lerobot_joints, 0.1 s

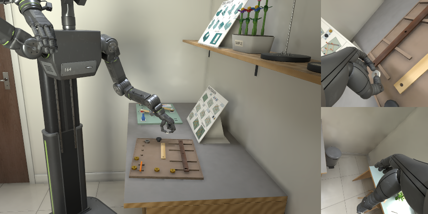R joints -2 122 23 116 -74 62 -141, 453 -306 581, 0 0 -100, 100 0 0, 81, tips 13 -10 103, 18 89 104, 3 90 105, -11 90 102, -24 88 86. L joints -15 27 0 105 1 -61 49, 412 366 75, 2 -3 -100, -83 -56 0, 6, tips 15 -25 90, 16 -52 91, 6 -37 56, -8 -35 50, -18 -33 45. Torso joints 916. Base. Camera 1264 -676 657, -63 72 -30, 74 67 3
{"right_j1.pos": -1.7, "right_j2.pos": 122.4, "right_j3.pos": 23.4, "right_j4.pos": 116.1, "right_j5.pos": -74.3, "right_j6.pos": 62.4, "right_j7.pos": -140.6, "right_grip.pos": 100, "right_thumb_x.pos": 12.5, "right_thumb_y.pos": -10.4, "right_thumb_z.pos": 103.3, "right_index_x.pos": 17.7, "right_index_y.pos": 89.0, "right_index_z.pos": 104.3, "right_middle_x.pos": 3.3, "right_middle_y.pos": 89.6, "right_middle_z.pos": 105.3, "right_ring_x.pos": -10.5, "right_ring_y.pos": 89.9, "right_ring_z.pos": 102.2, "right_little_x.pos": -23.7, "right_little_y.pos": 87.8, "right_little_z.pos": 85.8, "left_j1.pos": -14.6, "left_j2.pos": 27.3, "left_j3.pos": -0.3, "left_j4.pos": 105.0, "left_j5.pos": 1.0, "left_j6.pos": -60.6, "left_j7.pos": 48.9, "left_grip.pos": 8, "left_thumb_x.pos": 14.9, "left_thumb_y.pos": -25.5, "left_thumb_z.pos": 90.0, "left_index_x.pos": 15.6, "left_index_y.pos": -51.5, "left_index_z.pos": 91.1, "left_middle_x.pos": 5.6, "left_middle_y.pos": -36.8, "left_middle_z.pos": 56.2, "left_ring_x.pos": -8.1, "left_ring_y.pos": -35.0, "left_ring_z.pos": 49.5, "left_little_x.pos": -18.0, "left_little_y.pos": -33.4, "left_little_z.pos": 45.5, "t1.pos": 915.5, "forward.pos": 0.0, "left.pos": 0.0, "turn_left.pos": 0.0}

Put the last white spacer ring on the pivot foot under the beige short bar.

{"right_j1.pos": -1.7, "right_j2.pos": 122.5, "right_j3.pos": 23.4, "right_j4.pos": 116.1, "right_j5.pos": -74.3, "right_j6.pos": 62.3, "right_j7.pos": -140.5, "right_grip.pos": 100, "right_thumb_x.pos": 12.5, "right_thumb_y.pos": -10.3, "right_thumb_z.pos": 103.3, "right_index_x.pos": 17.8, "right_index_y.pos": 89.0, "right_index_z.pos": 104.3, "right_middle_x.pos": 3.3, "right_middle_y.pos": 89.6, "right_middle_z.pos": 105.3, "right_ring_x.pos": -10.6, "right_ring_y.pos": 89.9, "right_ring_z.pos": 102.2, "right_little_x.pos": -23.7, "right_little_y.pos": 87.8, "right_little_z.pos": 85.8, "left_j1.pos": -26.2, "left_j2.pos": 26.5, "left_j3.pos": 10.4, "left_j4.pos": 109.5, "left_j5.pos": 0.4, "left_j6.pos": -59.4, "left_j7.pos": 55.0, "left_grip.pos": 0, "left_thumb_x.pos": 15.3, "left_thumb_y.pos": -28.4, "left_thumb_z.pos": 88.8, "left_index_x.pos": 15.2, "left_index_y.pos": -49.6, "left_index_z.pos": 90.3, "left_middle_x.pos": 5.6, "left_middle_y.pos": -36.7, "left_middle_z.pos": 56.7, "left_ring_x.pos": -8.1, "left_ring_y.pos": -35.1, "left_ring_z.pos": 49.3, "left_little_x.pos": -17.7, "left_little_y.pos": -33.5, "left_little_z.pos": 45.5, "t1.pos": 915.5, "forward.pos": -0.2, "left.pos": -0.1, "turn_left.pos": 0.0}
